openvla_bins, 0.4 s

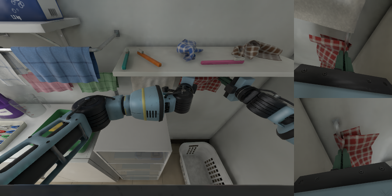R 387 -102 508, -14 -61 78, 1 78 62, 3. L 214 -103 510, 42 -55 72, 4 -78 -62, 2. Base. Head 0 43. Camera 1398, 0 -73 -68

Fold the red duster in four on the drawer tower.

128 128 128 128 128 128 12 129 128 128 128 128 128 12 128 128 128 128 128
